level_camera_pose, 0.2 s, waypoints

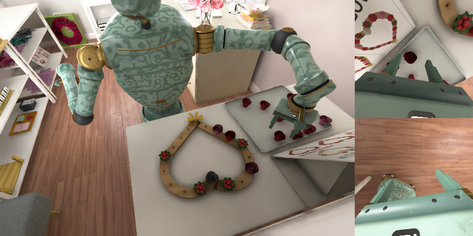R -657 700 808, -10 98 16, -50 -18 85, 110. L 361 534 365, -1 100 0, -80 -1 61, 63. Base. Camera 1398, -5 77 64, 100 6 0
R336675452490598516450482585110 L590634341499600500420499561063 B500500500

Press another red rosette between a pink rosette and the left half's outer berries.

L594636343500600501416499554063
